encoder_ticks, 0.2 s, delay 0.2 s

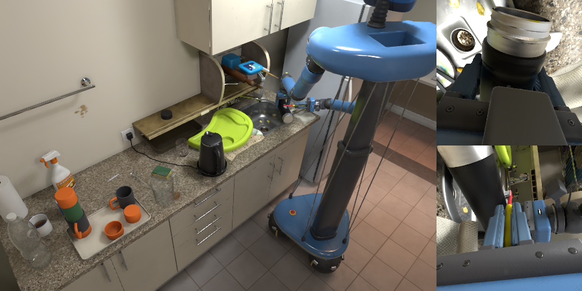R joints -12 7 60 95 -62 -23, 490 68 954, 28 95 -12, 3 11 99, 11. L joints -9 28 55 0 -83 3, 586 131 894, 1 0 -100, -11 -99 0, 74. Torso joints 830. Base. Camera -1227 977 2167, 75 -15 -65, -20 -98 0
1917,2125,2731,3128,1346,1789,11,1941,2368,2673,2049,1106,2082,74,830,0,0,2048

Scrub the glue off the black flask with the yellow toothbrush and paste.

1921,2134,2722,3124,1344,1789,1,1940,2364,2684,2049,1096,2082,64,830,1,0,2048
